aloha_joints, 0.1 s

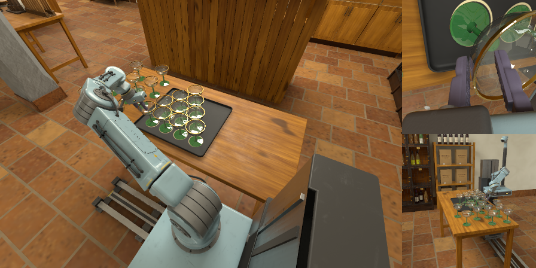R joints 7 68 -49 61 -2 92 -3, 586 -333 96, -36 -15 -92, -87 -31 39, 27. Torso joints 462. Base. Camera -23 117 706, 31 -57 -76, -88 -48 0
[0.125, 1.189, -0.855, 1.059, -0.031, 1.613, -0.048, 0.37, 0.462, 0.000, 0.000, 0.000]

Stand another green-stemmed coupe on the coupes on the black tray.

[0.125, 1.187, -0.855, 1.042, -0.043, 1.635, -0.050, 0.37, 0.463, 0.000, 0.000, 0.000]
